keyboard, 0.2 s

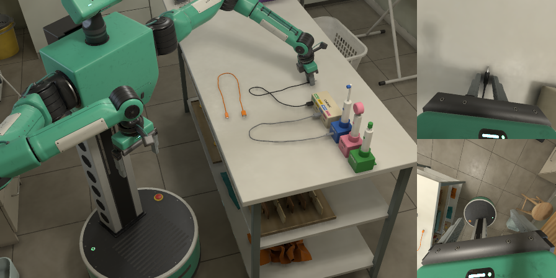R -254 981 972, 0 100 0, -69 0 -72, 110. L 377 1331 1774, 23 97 7, 27 1 -96, 27. Base. Camera 1345, -4 68 73, 100 6 0

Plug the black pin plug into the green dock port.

L> f1 w1 x27
